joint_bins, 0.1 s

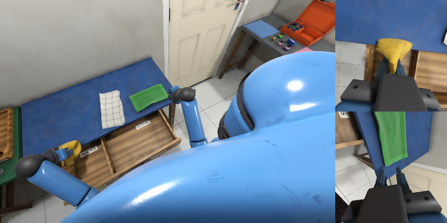R joints 15 -10 127 10 -78 -103, 489 -284 878, 64 0 -77, 77 0 64, 28. L joints 28 -2 120 12 -99 -28, 449 362 848, 38 -2 -92, -6 -100 0, 20. Torso joints 636. Base. Camera 86 -32 1543, 41 -23 -88, -50 -87 0

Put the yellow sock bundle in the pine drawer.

128 128 128 128 128 128 77 128 118 131 125 132 128 30 128 128 128 128
